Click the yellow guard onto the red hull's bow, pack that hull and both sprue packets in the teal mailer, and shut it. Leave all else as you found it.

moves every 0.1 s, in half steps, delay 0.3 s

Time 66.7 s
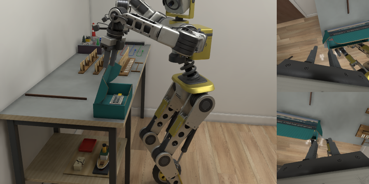C521 R476591646493600504469494595036e479523715 L469592559481598506552506585036e543559528

hold
L500500500
hold
R504518498502494507500 L501516501497508506500
R513548495504484517500 L503548503497526519500
R517570491505478524500 L503570503498536526500
R517574491505476527500 L504576504500538527500
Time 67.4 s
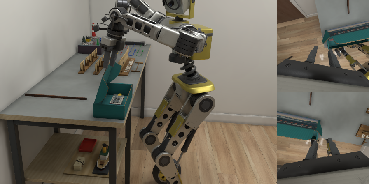C521 R476591646492600503469494595036e479523714 L469592559480598505553506585036e544559528

R508570494504480520497 L499570507500530521497e545522490
R499562499501490511500 L490560508501516511500e518514495
R487556502500496506497 L483550506502506504495
R485554502 L480550507
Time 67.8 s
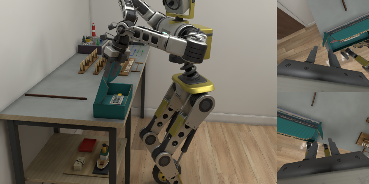C521 R479606644474597505456484588034e479523705 L470607560465593511570518569036e554567525

R487542502500500500470 L485540505500500500470
R493518502 L492518503
hold
hold
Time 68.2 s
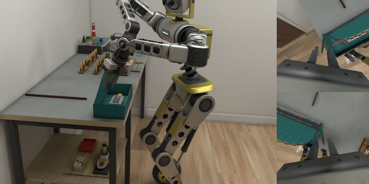C521 R477618645471596504454482587015e475527701 L466618561463592513573520565015e552570525

hold
hold
R498502496494514497500 L502502504504484496500
R498502487488536495500e501500496 L503502514511458491500
R493500480484552494500e500502494 L501502523516442488500
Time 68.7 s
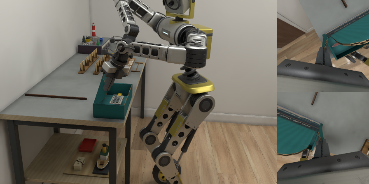C521 R476619645471595504454482587001e475527700 L465619562462592513573521566002e552570525

R486500479483558492500e497504494 L497502527516436488500
R481502480483558495500e495504493 L490502529517436491500
R479504481484554499500 L484504529517440496500
R481508482488546508500 L486508525516448504500
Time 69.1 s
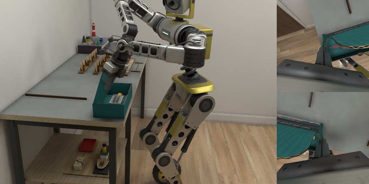C521 R475619642475597504480491597001e475528699 L466619565463593509548511587002e548569526

R487514485491536519500 L491514519515460516500
R494520489496524529500 L495520512512476525500
R500526494500512533500 L497526503510490531500
R499528499503504532500 L497528500506498532500
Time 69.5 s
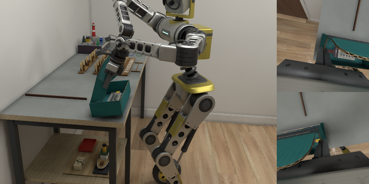C521 R471620638473596503516501599001e476527694 L463620571460591504508499600002e545570527

R499526499503500530500 L497526500504500528500
R500526500503502527500 L499526499503500527500
R504530501504502531500e514532431 L504530498504500531500
R508526500504500525500e506538446 L507526498504500525500
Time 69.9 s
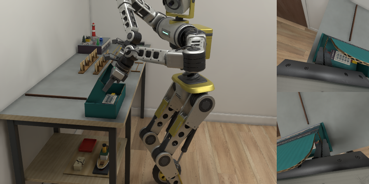C521 R471624637452588506523506597001e481525683 L463624571440580506502494600002e553574525

R506514500501500511500
R500504500 L500504500
hold
hold
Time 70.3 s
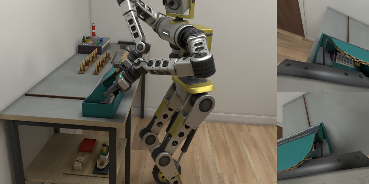C521 R472630637433574508521508597001e484531668 L463630571423564508504492600002e561579524

hold
L500502500500500497540
L500502500500500497540
L499502501501502499521
hold
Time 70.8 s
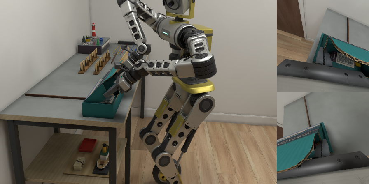C521 R472630637433574508521509597001e484531668 L463630571424564508503492600007e561579524

L513490498
L534472493
L543460491
L541462491
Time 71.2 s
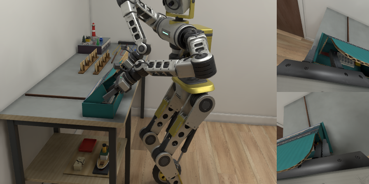C521 R472630637433574508521509597001e484531668 L464630571424565509504491600044e562578524

L527474479
L511488456
L496496436498502493500
L484498426498506482500
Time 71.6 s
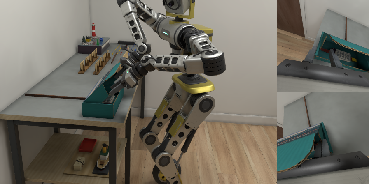C521 R472630637433574508521509597001e484531668 L471623570424564509504491600044e571575524

L476486435499516475505
L468458473497534473500
Re497500503 L462434509495552473503e422484496
L459418524493564472500
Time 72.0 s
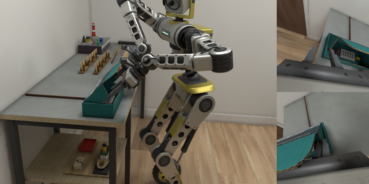C521 R472630637433574508521509597001e484531668 L471621555430571510506492599044e575572524

L457410529489570471505
L466418540486572474500
L481432550482570475510
L503460568479566478500e407460540
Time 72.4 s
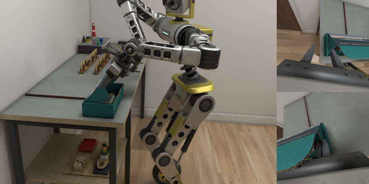C521 R472630637433574508521509597001e484531668 L462606556455584530543491590057e553568525

L521484587478564483510
L533500598475562486500
L537504602475562488510
L539506603473562491500
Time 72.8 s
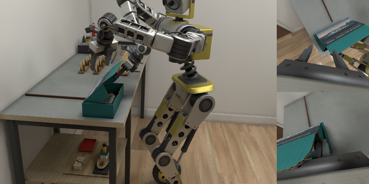C521 R472630637433574508521509597001e484531668 L460593569488594533581490558077e532560533

L534506602473562494507
L531514591476556497500e446478553
L527526577480546498500
L522548547489528501500
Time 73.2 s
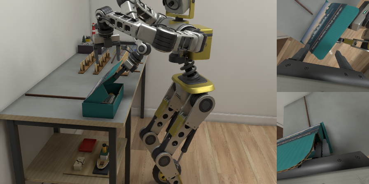C521 R472630637433574508521509597001e484531668 L468594592507599514598491516094e518556543

L514568521496514499500
L510580504500504500500
L510578501
L507552498
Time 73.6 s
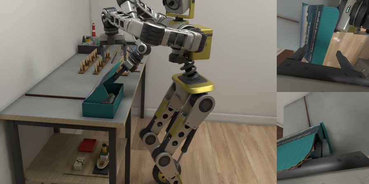C521 R472630637433574508521509597001e484531668 L474602605510600499599490488094e512557549

hold
L500502500
hold
hold
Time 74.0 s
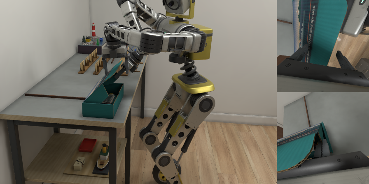C521 R472630637433574508521509597001e484531668 L475615605510600499599490487094e512563548

R500502500500500497540
R500502500500500497540
R499500499499500499524
hold
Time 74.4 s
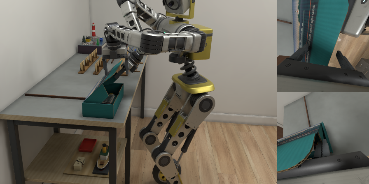C521 R472630637433574508521508597019e484531668 L475615606510600499599490487094e512563548

hold
hold
R518478501e491502513
R538458500e483504522
R543454501e484506521
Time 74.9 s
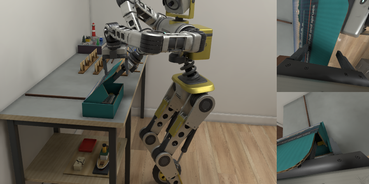C521 R472630636434575508521509597043e484531669 L475615606510600499599490487094e512563548

R536464505e495498512
R524478527
R512490552
R499502578498500487500 L507508498
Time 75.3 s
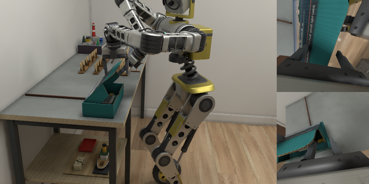C521 R479622637434575508521509597043e481531673 L475615606509600499599490487094e512563548

R483508587493498475503 L513516498
R451508566490496466500 L514520499500500500500
R418504536488494462504e480514676 L514520499e507502493
R399500516488492459500e494526657 L513520498500500500500
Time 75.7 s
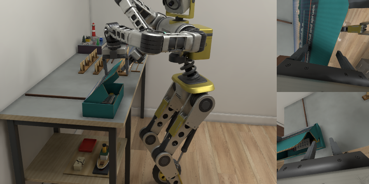C521 R481620649439579506521509597043e476529689 L476616605509600499599491487094e513563547

R396500507487490461510 L513520498
R403508487489490465500 L513522498500500500500
R415516466489490471519 L511522497
R431524437489490476500 L511522497
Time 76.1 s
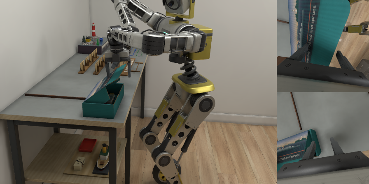C521 R463621657464593496520512597059e473534723 L479619605508600499599492487094e514564545

R441532416491490481519 L510522498500500500500
R447540400491490483500 L510522498
R453544397489492485507 L510522498500500500500
R468552408492494488500 L507522498
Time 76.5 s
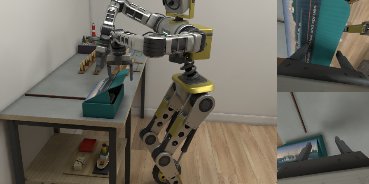C521 R445625648485598486516516597092e467546718 L481623605507600499599493487094e516566544

R481560423495494493500 L507522498500500500500
R497564443 L506524500
R512562460 L506522500
R526544475 L503514500
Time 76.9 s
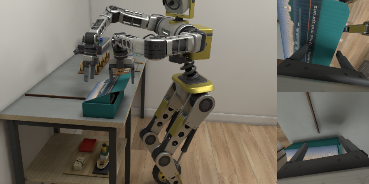C521 R436636628497598480514520597104e462560700 L483628605506600499599494487094e516568543

R532524486 L501506499500500500500
R524508495
R510502498500500500500 L500502500
hold
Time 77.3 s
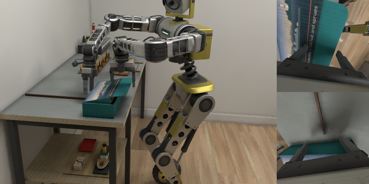C521 R439647620497598479513521597104e463565694 L483631604506600499599494487094e517570543

hold
hold
L487508502
L475512504500500500500
L470512503502498510500
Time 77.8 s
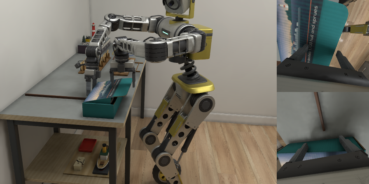C521 R441647620497598479513521597104e463565694 L483631604505600499599495487094e517570543

L473508503502500518500
L476506502503500527500
L478502504504498531500
L478500504506498532500
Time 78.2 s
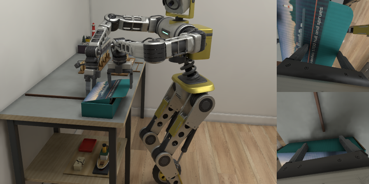C521 R440647620496598479513521597104e463565694 L479633605500600500599500487095e516571543

L473502503506498532500
L469502504506498532500
L465498506504498531500e508502494
L462496506504498525500e503496497
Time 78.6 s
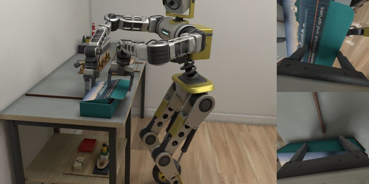C521 R439647621496598480514521597104e463565695 L477634605482598502597518487096e520572540

Re501494496 L459496506e493498502
L458498505500498503500e484502512
L459500506500500492500
L461508505501500484500
